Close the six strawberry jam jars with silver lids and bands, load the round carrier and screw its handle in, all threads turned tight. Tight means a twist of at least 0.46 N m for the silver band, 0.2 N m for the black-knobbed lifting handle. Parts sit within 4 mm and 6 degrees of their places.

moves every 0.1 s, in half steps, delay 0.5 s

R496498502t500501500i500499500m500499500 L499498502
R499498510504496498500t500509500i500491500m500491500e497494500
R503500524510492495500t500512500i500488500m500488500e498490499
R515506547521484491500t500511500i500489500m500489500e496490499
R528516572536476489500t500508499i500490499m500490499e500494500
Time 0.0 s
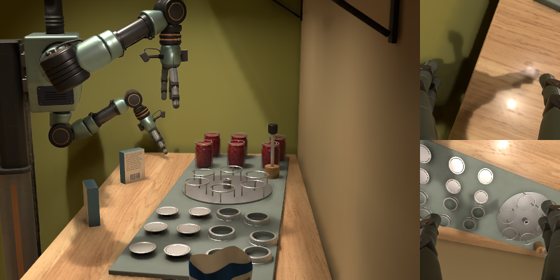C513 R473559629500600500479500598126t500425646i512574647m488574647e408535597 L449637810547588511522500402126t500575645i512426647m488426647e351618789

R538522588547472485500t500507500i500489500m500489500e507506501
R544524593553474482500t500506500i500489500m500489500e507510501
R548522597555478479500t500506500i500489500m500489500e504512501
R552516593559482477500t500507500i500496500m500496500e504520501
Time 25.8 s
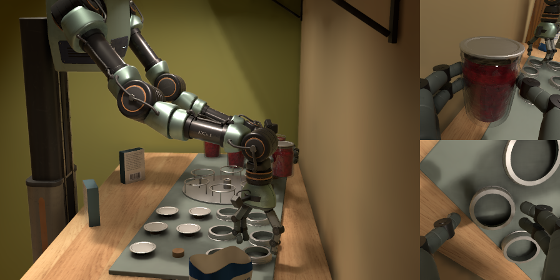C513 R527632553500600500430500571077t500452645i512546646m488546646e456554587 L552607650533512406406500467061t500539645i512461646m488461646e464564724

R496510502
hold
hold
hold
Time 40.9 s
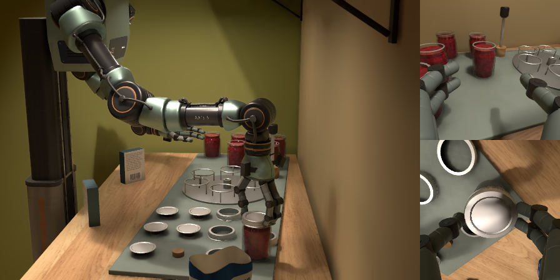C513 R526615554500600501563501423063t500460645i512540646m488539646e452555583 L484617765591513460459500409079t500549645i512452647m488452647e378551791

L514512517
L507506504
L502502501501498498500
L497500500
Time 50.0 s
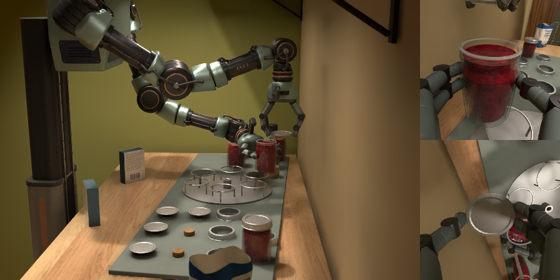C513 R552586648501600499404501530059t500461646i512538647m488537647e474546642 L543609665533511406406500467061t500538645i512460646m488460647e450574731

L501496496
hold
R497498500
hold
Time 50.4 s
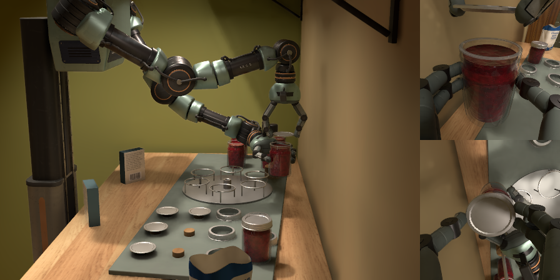C513 R553587650500600500401500513059t500461646i512538647m488537647e475544643 L551608652533512406406500467061t500538645i512460646m488460647e462566725

hold
hold
L496494502
L493494502
hold
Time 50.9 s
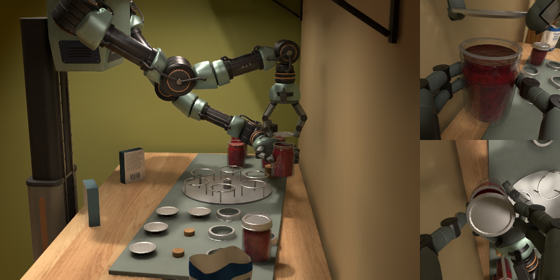C513 R553587650500600500401500513059t500461646i512538647m488537647e475544643 L553608650533512406406500467061t500538645i512460646m488460647e465564724

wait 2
R496504499
R496510499
R496518499499500502500
R496520499
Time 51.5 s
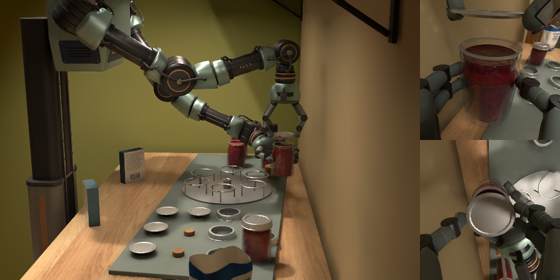C513 R553587650500600500401500513059t500461646i512538647m488537647e475544643 L552607650533512406406500467061t500538645i512460646m488460647e464564724

R496520499
R496518499
R496514499
R494508500
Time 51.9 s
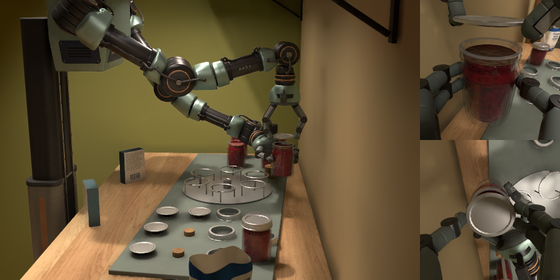C513 R553590650500600499401500513059t500461646i512538647m488537647e475545642 L552607650533512406406500467061t500538645i512460646m488460647e464564724

R496502502
R497500500
hold
hold
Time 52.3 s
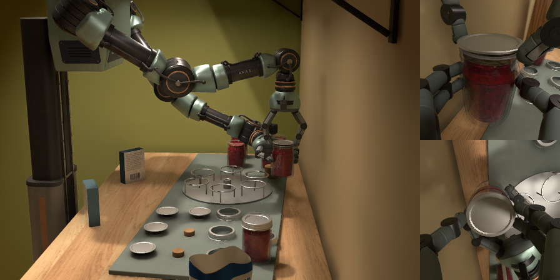C513 R553594650499600499401499513059t500461646i512538647m488537647e474545642 L552607650533512406406500467061t500538645i512460646m488460647e464564724

R497498500500496500500
R496498499500494500500t500501500i500499500m500499500
R494498500500494500500t500499500i500501500m500501500
R496496502500494500500t500498500i500502500m500502500
R497486500500502500500t500496500i500504500m500504500
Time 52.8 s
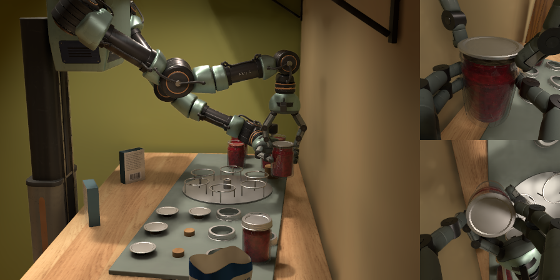C513 R553595650499600499401499513059t500462646i512538647m488537647e474545642 L552607650533512406406500467061t500538645i512460646m488460647e464564724

R497476497500510500500t500495500i500505500m500505500
R490474484501514498500t500492500i500507500m500508500
R486482464501516498500
R478504436500518500500
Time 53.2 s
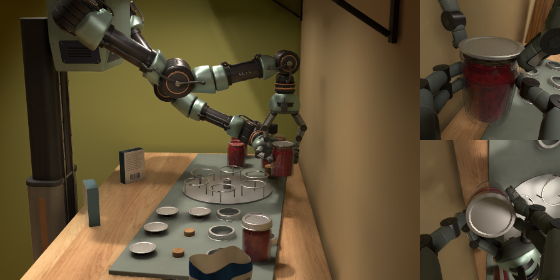C513 R553595650499600499400499508061t500460646i512539647m488538647e474545642 L552607650533512406406500467061t500538645i512460646m488460647e464564724

R472524413500522500500
R467538400500522500500
R467544395501520498500
R468548396501518498500
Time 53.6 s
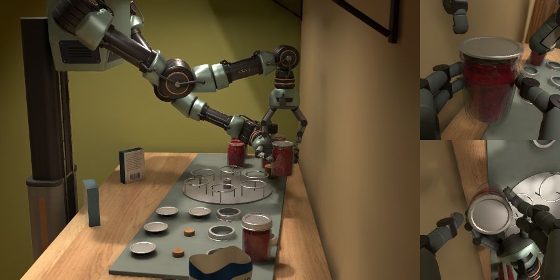C513 R552591647500600500402500518075t500453646i512545647m488545647e473547640 L552607650533512406406500467061t500538645i512460646m488460647e464564724

R468550399500520500500
R467552398500520500500
R468554399500520500500
R470556403500520500500
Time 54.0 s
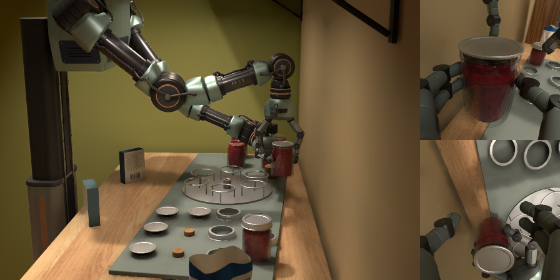C513 R547597629500600500405500532078t500452646i512546647m488547647e469554632 L552607650533512406406500467061t500538645i512460646m488460647e464564724

R470558406500518500500
R472558410500518500500
R476554424498518499500
R480550443498516499500 L497496503
